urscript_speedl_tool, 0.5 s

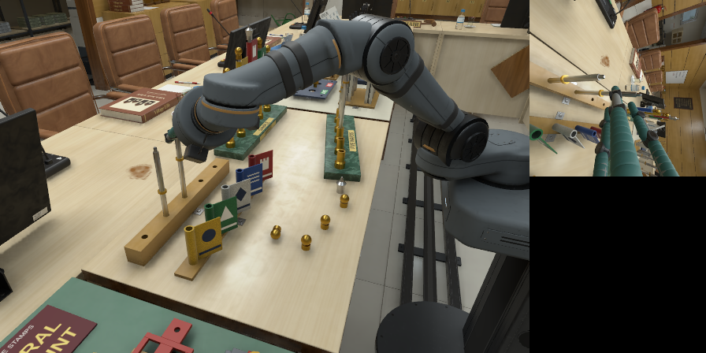R -167 323 699, -42 52 74, -66 -74 15, 42. Base. Camera 535, 0 52 86, 100 0 0

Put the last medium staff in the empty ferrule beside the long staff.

speedl(in_tool([-0.002, 0.001, 0.080, 0.00, 0.01, 0.00]), a=5)
rq_move(171)
set_base([0.000, 0.000, 0.000])
